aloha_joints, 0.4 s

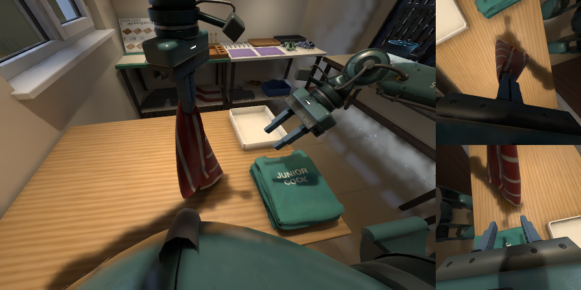R joints 103 78 -97 120 -55 66 -54, 375 -208 1039, 4 64 -77, 100 -1 4, 50. L joints 139 9 -115 91 139 -80 120, 397 -4 1141, 0 0 -100, -82 57 0, 2. Torso joints 387. Base. Head -10 46. Camera 109 -14 1315, 68 -12 -72, -17 -99 0
[2.420, 0.163, -2.012, 1.580, 2.422, -1.390, 2.098, 0.02, 1.795, 1.360, -1.692, 2.095, -0.962, 1.150, -0.936, 0.45, 0.387, 0.000, 0.000, 0.000, -0.173, 0.804]

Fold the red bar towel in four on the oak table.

[2.366, 0.261, -2.134, 1.622, 2.350, -1.313, 2.092, 0.01, 1.798, 1.330, -1.702, 2.113, -1.000, 1.172, -0.862, 0.45, 0.387, 0.000, 0.000, 0.000, -0.174, 0.805]
